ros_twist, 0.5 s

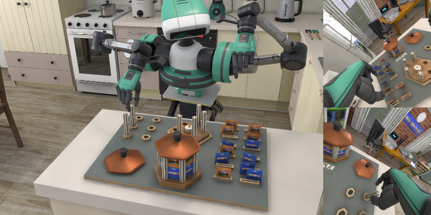R 574 -21 161, 0 -1 -100, 100 -7 0, 18, tips 15 24 124, 15 70 126, 6 43 74, -10 40 66, -21 39 59. L 401 330 289, -1 2 -100, -99 -12 1, 29, tips 15 -16 124, 15 -77 126, 6 -43 74, -10 -40 66, -22 -39 60. Base. Camera 1479 558 718, -79 -40 -47, -43 90 -3

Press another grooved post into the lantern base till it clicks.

right_twist: {linear: {x: 0.015, y: -0.050, z: -0.023}, angular: {x: 0.01, y: 0.00, z: -0.20}}
right_gripper: {position: 0.018}
right_thumb: {thumb_x: 0.000, thumb_y: 0.000, thumb_z: 0.000}
right_index: {index_x: 0.000, index_y: 0.000, index_z: 0.000}
right_middle: {middle_x: 0.000, middle_y: 0.000, middle_z: 0.000}
right_ring: {ring_x: 0.000, ring_y: 0.000, ring_z: 0.000}
right_little: {little_x: 0.000, little_y: 0.000, little_z: 0.000}
left_twist: {linear: {x: 0.000, y: 0.000, z: 0.000}, angular: {x: 0.00, y: 0.00, z: 0.00}}
left_gripper: {position: 0.030}
left_thumb: {thumb_x: 0.000, thumb_y: 0.000, thumb_z: 0.000}
left_index: {index_x: 0.000, index_y: 0.000, index_z: 0.000}
left_middle: {middle_x: 0.000, middle_y: 0.000, middle_z: 0.000}
left_ring: {ring_x: 0.000, ring_y: 0.000, ring_z: 0.000}
left_little: {little_x: 0.000, little_y: 0.000, little_z: 0.000}
cmd_vel: {linear: {x: 0.000, y: 0.000}, angular: {z: 0.000}}
